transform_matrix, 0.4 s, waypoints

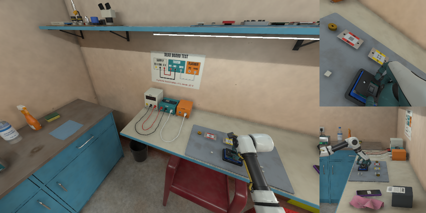R 513 -401 32, -12 15 -98, 91 -37 -17, 25, tips 17 20 107, 17 75 108, 6 45 63, -10 43 56, -22 42 50. Base. Camera 83 0 653, 82 3 -56, 4 -100 0
matrix: 0.392 0.913 -0.117 0.513 0.915 -0.373 0.155 -0.401 0.098 -0.168 -0.981 0.032; gripper: 0.025; thumb: 0.017 0.020 0.107; index: 0.017 0.075 0.108; middle: 0.006 0.045 0.063; ring: -0.010 0.043 0.056; little: -0.022 0.042 0.050
base: 0.000 0.000 0.000

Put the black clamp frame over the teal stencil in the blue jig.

matrix: 0.393 0.912 -0.117 0.513 0.915 -0.374 0.154 -0.402 0.096 -0.168 -0.981 0.022; gripper: 0.010; thumb: 0.018 0.029 0.103; index: 0.017 0.067 0.106; middle: 0.006 0.045 0.064; ring: -0.010 0.042 0.056; little: -0.021 0.041 0.051
base: 0.000 0.000 0.001
